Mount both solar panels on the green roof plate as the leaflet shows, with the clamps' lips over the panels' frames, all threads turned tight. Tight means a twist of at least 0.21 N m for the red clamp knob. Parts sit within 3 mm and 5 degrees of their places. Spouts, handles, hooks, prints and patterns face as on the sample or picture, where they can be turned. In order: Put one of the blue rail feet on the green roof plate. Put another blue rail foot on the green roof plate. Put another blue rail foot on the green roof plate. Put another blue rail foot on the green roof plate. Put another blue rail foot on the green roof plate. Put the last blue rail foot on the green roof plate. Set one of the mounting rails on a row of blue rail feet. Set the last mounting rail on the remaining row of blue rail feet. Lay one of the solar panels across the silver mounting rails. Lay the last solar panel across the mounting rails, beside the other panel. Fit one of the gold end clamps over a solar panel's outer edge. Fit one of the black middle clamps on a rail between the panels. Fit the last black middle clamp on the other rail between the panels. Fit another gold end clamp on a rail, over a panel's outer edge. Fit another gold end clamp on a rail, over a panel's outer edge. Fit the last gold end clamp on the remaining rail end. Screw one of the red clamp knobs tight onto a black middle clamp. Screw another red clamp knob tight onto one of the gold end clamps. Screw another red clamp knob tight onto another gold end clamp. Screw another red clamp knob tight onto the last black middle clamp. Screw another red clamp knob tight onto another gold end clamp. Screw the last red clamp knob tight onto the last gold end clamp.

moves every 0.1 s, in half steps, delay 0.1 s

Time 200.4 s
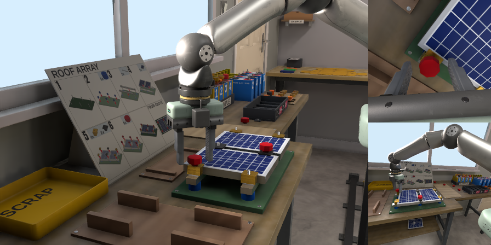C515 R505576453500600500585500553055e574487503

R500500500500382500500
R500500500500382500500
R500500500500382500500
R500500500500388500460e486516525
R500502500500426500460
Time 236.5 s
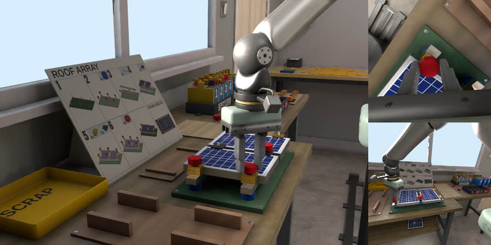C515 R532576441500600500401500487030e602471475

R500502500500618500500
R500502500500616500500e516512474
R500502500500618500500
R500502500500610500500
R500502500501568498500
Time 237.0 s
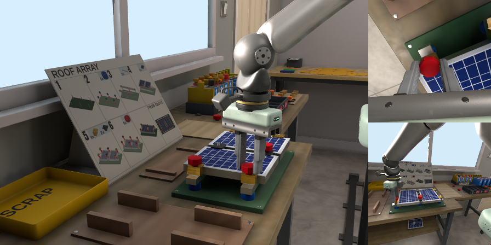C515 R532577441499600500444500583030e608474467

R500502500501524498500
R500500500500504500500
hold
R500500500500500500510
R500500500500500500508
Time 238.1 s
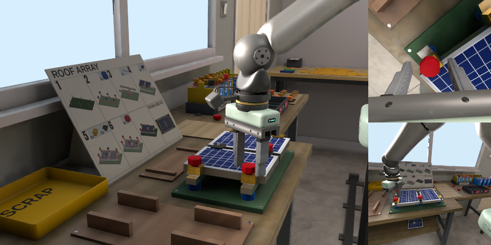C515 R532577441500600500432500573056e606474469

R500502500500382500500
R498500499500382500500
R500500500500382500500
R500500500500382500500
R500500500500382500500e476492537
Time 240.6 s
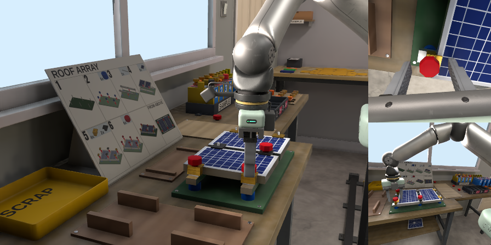C515 R532577441500600500492500600056e577479509

R500500500500432500460
R500500500500476500460
R500502500500496500490
R500502500500508500490
R500502500500552500490
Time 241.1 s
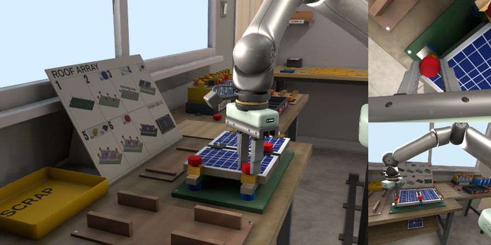C515 R532576441500600500453500588030e576480511

R500502500500596500500
R500502500500614500500e517484480
R500502500500618500500
R500502500500618500500
R500502500500618500500
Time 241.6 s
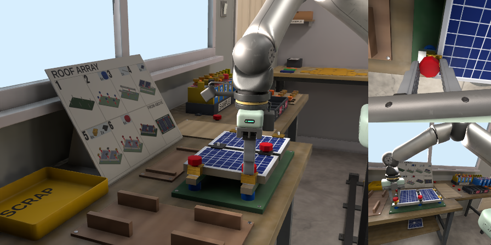C515 R532577441500600500542500591030e581476505

R500502500500618500500
R500502500500618500500
R500502500500620500500
R500502500502618501500
R500502500502618501500e519492472
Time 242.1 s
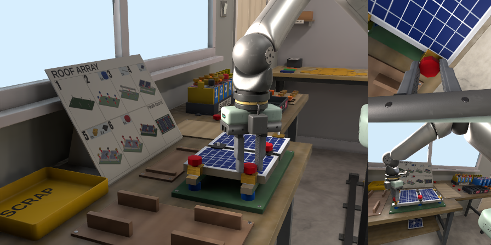C515 R532577441500600500600500501030e587472496

R500502500500618500500
R500502500500618500500
R500502500500618500500
R500502500500618500500
R500502500500618500500
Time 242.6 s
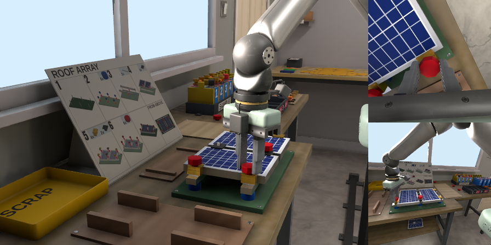C515 R532577441500600500545500411030e593470489

R500502500500618500500
R500502500500618500500
R500502500500618500500
R500502500500618500500e516504474
R500502500500618500500
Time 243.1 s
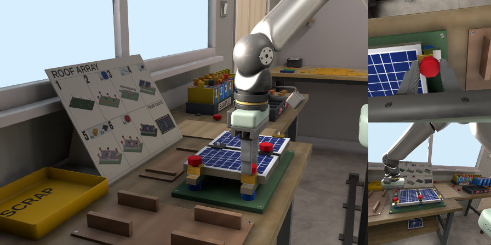C515 R532577441500600500439500421030e598470480

R500502500500618500500
R500502500500618500500
R500502500500618500500
R500502500500618500500
R500502500500618500500
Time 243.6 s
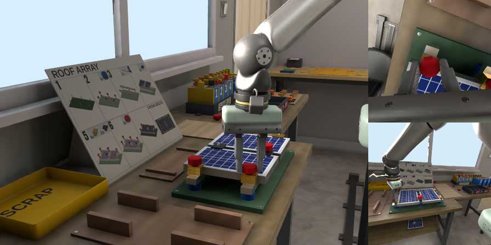C515 R532577441500600500405500531030e604472472

R500502500500620500500
R500502500501612498500
R500502500500570500500
R500502500502528501500
hold
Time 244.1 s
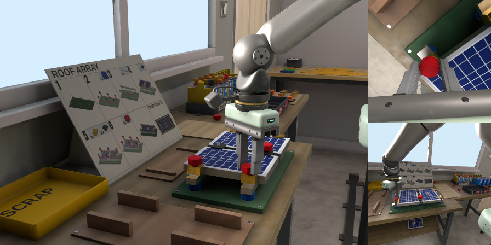C515 R532577441499600500451500587031e608475466

hold
R500502500500500500515
hold
hold
hold
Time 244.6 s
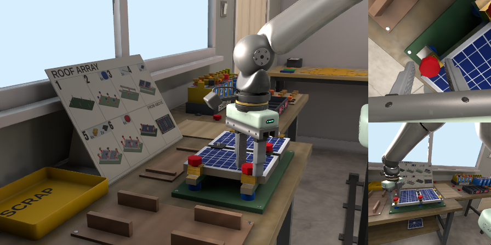C515 R532577441500600500452500588046e608475466

R500496500
R500486500
R499472502e502482513
R502456513500490500500e506470523
R505450531500478500500
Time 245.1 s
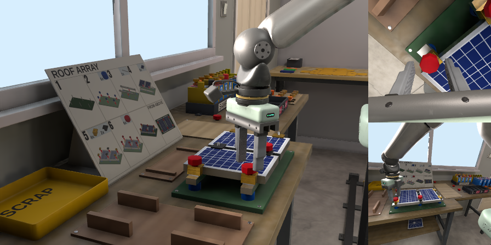C515 R532571442500600500450500587046e609472469

R510464562500454500500
R515484595500432500500
R517496616501418498500
R519502621501412498500
R518506625500408500500
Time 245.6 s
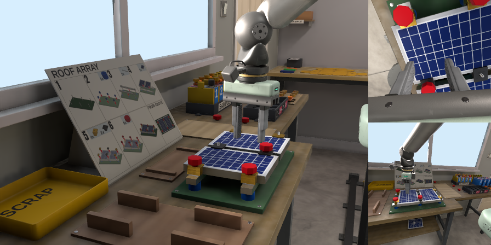C515 R536567468500600500408500540046e609458485

R520506625500408500500
R520506625500408500500
R520508625500408500500
R520510625502408499500
R518510625502408499500
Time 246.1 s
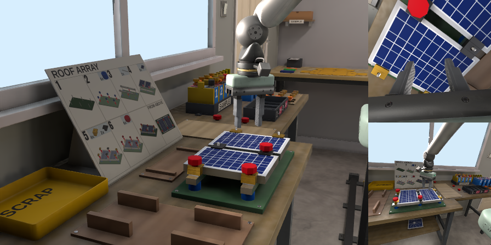C515 R541569503500600500410500455046e608450507

R518508625500408500500
R520508627500408500500
R520512625502408501500
R519514623502408499500
R518514625501410498500e496502582
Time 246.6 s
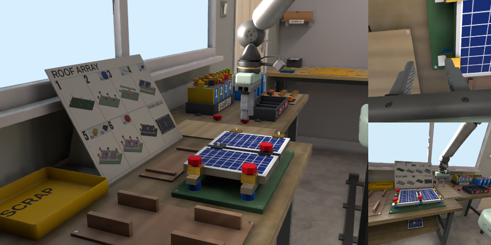C515 R545572537500600500476500403046e607447528

R518516625500410500500
R518518627500408500500
R520518625500408500500
R520518625500408500500
R520516625502408501500
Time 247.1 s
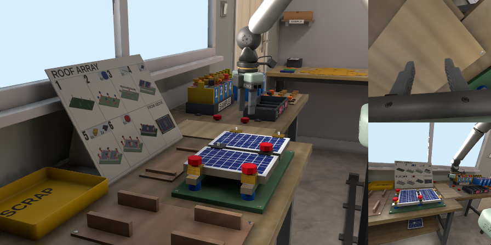C515 R550576571500600499559500419046e607450551

R520518625502410501500
R519518621502412501500
R516524605500424500500
R511528581500440500500
R506528548502464501500
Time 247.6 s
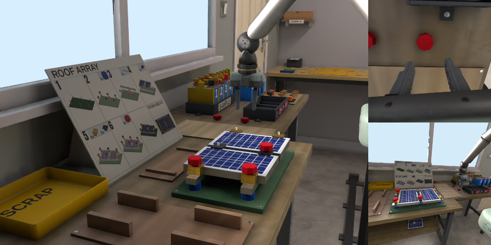C515 R554583603500600500599500483046e610459573

R502522520502484501500
R501512504
hold
hold
hold
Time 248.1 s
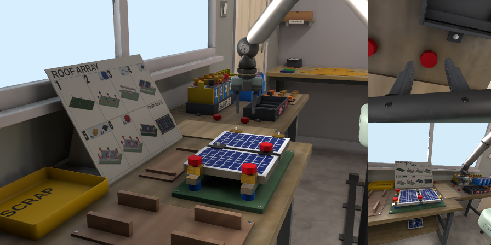C515 R554586604500600500599500487046e609461575

R498510499
R498520499
R500530500
R500532500
R500524500
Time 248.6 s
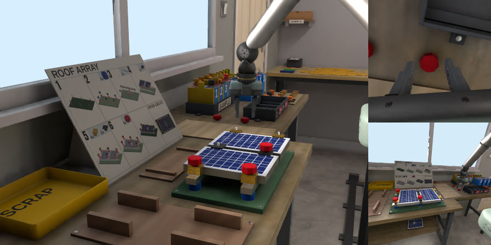C515 R554591604500600500599500487046e606464577

R500512500
hold
hold
R500500500500500500460
R500500500500500500460
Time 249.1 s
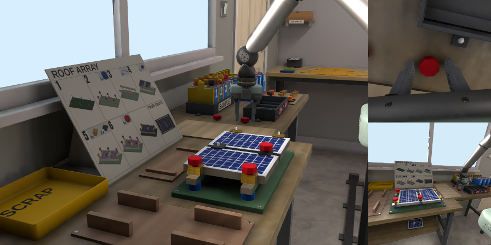C515 R554593604500600500599500487031e606464577

R500500500500500500460
R500500500500500500490
R500500500500500500490
R500500500500500500490
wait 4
R500488500500498500500
R498474493500496500500
R492462472500486500500
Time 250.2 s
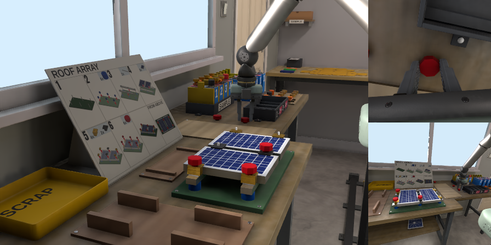C515 R554591604500600500599500488030e607463576

R483458447500470500500
R473462417500452500500
R468470394500440500500
R463476382500434500500
R462476379498432499500e495488469
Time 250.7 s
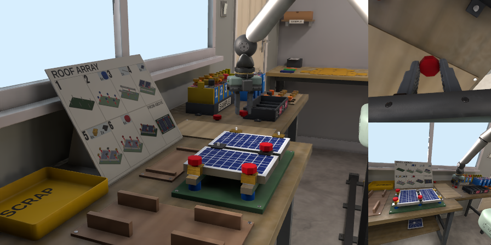C515 R548581583500600501596500528030e608456566

R464478380498434499500e492494472
R463478382500434500500e486494471
R464476380500432500500
R464478380500432500500
R464478380500434500500
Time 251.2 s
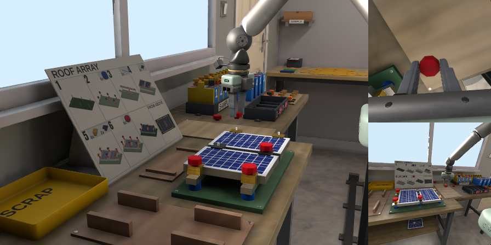C515 R539575550500600500560500580030e604455558

R461478381500434500500
R461484381498432499500
R462490379498432499500
R462494379500432500500
R464498380499434502500
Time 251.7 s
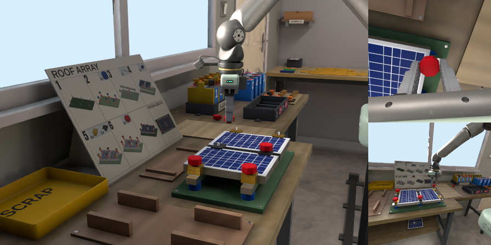C515 R529571517500600500499500600030e593461549

R464502384499436502500
R468504394500440500500
R476508422500456500500
R485510454498474499500
R493506481498488501500
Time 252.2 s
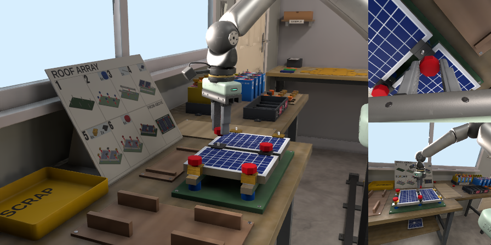C515 R521572490500600501450500586030e582470540

R497502495
hold
hold
R500504500
R502508501
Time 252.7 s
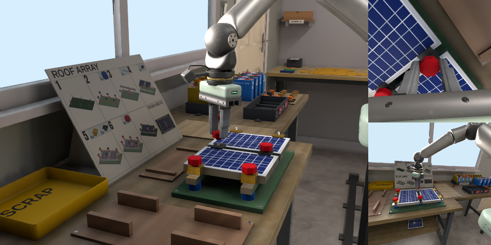C515 R521572488499600500447500585030e581470540

R500514500
R499514502e493512504
R499510502
R500506500500508500500
R501504498500550500500
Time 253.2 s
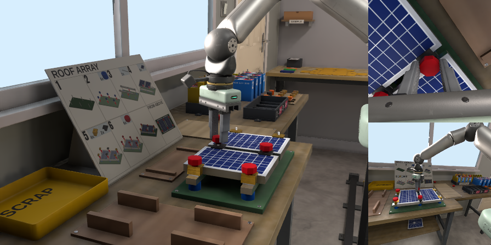C515 R520575488500600500449500586030e580472540

R502502501500594500500
R502502501501614498500
R502502499501618498500
R501502498500618500500
R501502498500618500500
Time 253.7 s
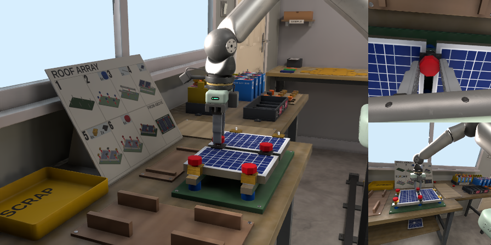C515 R520575488500600500546500589030e584467530

R500502500500616500500
R500502500500616500500
R500502500500618500500e508492467
R500502500500618500500
R500502500500618500500
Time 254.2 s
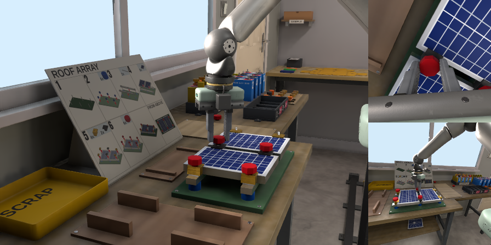C515 R520575488500600500600500498030e587464521

R500502500500618500500
R500502500500618500500
R500502500500618500500
R500502500500616500500
R500502500500616500500
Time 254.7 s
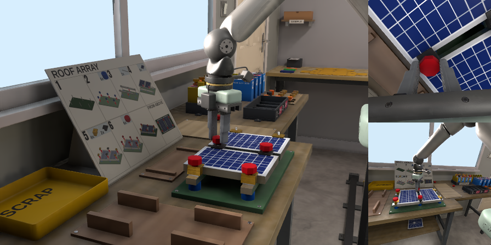C515 R520575488500600500542500409030e590463510

R500502500500618500500
R500502500500618500500
R500502500500618500500e507502471
R502502501500616500500
R502502501500616500500
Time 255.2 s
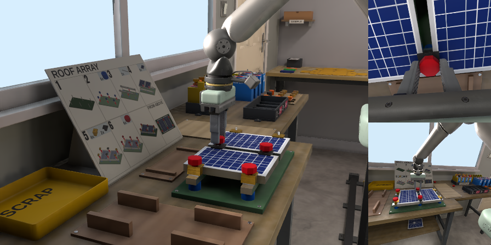C515 R520575488500600500437500422030e592464501

R502502501500618500500
R502502501500618500500
R502502501500618500500
R502502501500618500500
R502502501500616500500
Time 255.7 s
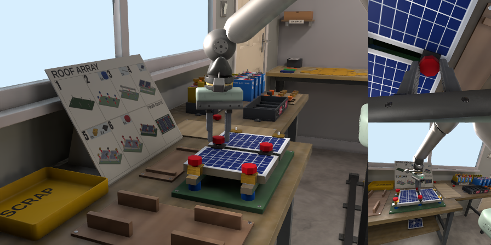C515 R520576488500600500403500522030e595466490

R502502501502616501500
R502502501502618501500
R502502501500618500500
R502502501500610500500
R502502501502568501500
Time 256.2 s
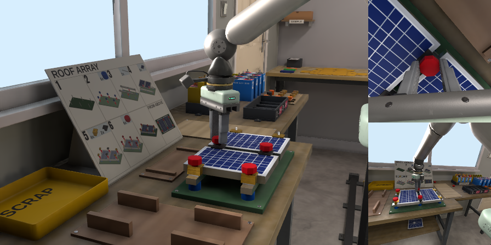C515 R520576488500600500475500597030e598471480

hold
R502502501500504500500
hold
hold
R502502501501498498510
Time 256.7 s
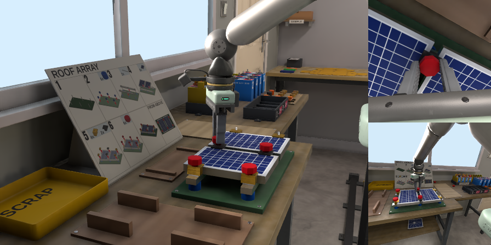C515 R520576488499600500486500599030e599471479

R502502501501498498507
R500502500
hold
R500500500500490500519
R500500500500450500500
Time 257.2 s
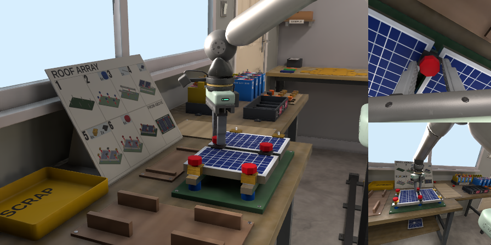C515 R521576488500600500482500598039e598471479

R498502501500406500500
R498502499500386500500
R500500500500382500500
R500498500500382500500e490480545
R500500500500382500500
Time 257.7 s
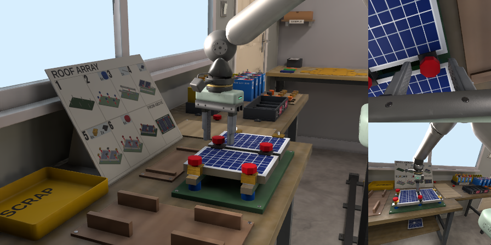C515 R521576488500600500407500537056e596467489

R500500500500382500500
R500500500500382500500
R500500500500382500500
R500500500500382500500
R500500500501382498500
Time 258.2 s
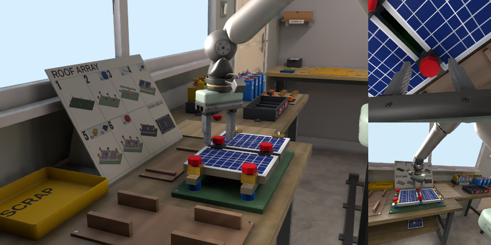C515 R521576488500600500426500432056e593464499

R500500500501382498500
R500500500500382500500
R500500500500382500500
R500500500500382500500
R500500500500382500500
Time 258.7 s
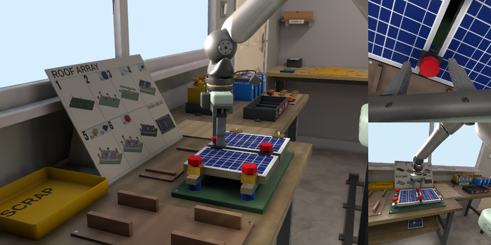C515 R520576488500600500529500404056e590463509

R502500501500382500500e488502545
R500500500501382498500
R500500500501382498500
R500500500500382500500
R500500500500382500500
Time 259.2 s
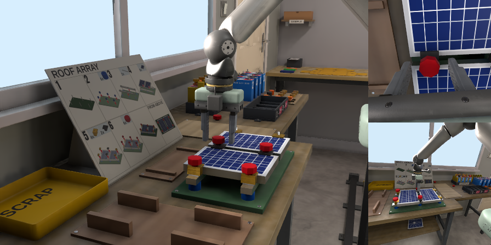C515 R521576488500600500599500485056e587464519

R500500500500382500500
R500500500500382500500
R500502500500382500500
R500502500500382500500
R500500500500382500500
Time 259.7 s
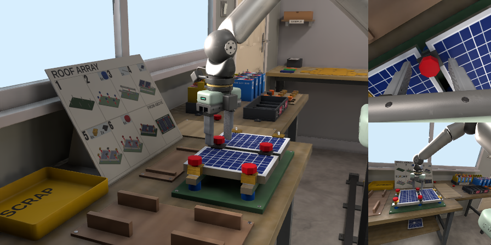C515 R520576488500600500556500583056e584467529

R500500500501382498500e487520544
R500500500500392500460
R499500502498434499460
R500500500500476500460
R500500500500496500469
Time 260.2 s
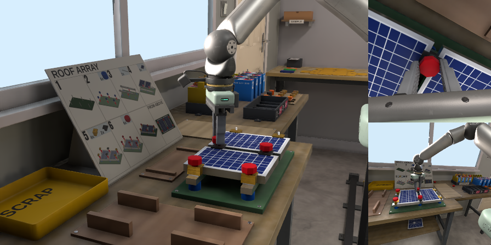C515 R521576488500600500484500599030e581471537

R500500500500508500500
R500500500500550500500
R500500500500596500500
R500500500500616500500
R500500500500618500500
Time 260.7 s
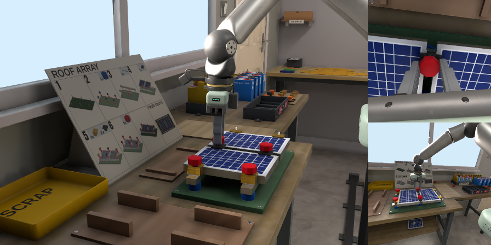C515 R520576488500600500552500585030e583468531

R500500500500618500500
R500502500500618500500
R500500500500618500500
R500500500500618500500
R500500500500618500500
